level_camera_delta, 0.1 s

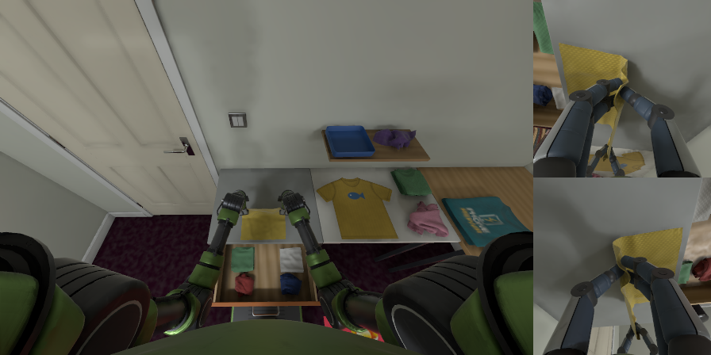R 87 863 396, -11 99 2, -8 1 -100, 0, tips 0 -5 147, 12 7 148, -12 6 147. L -113 863 395, 12 99 2, -10 0 99, 0, tips 0 5 146, 12 -8 149, -12 -5 147. Base. Head 0 55. Camera 1760, 0 82 57, 100 0 0

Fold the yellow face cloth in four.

R500500474522500501501t500516492i500487494m500488495 L498500475522500500500t500485492i500515494m500510495 B500500500
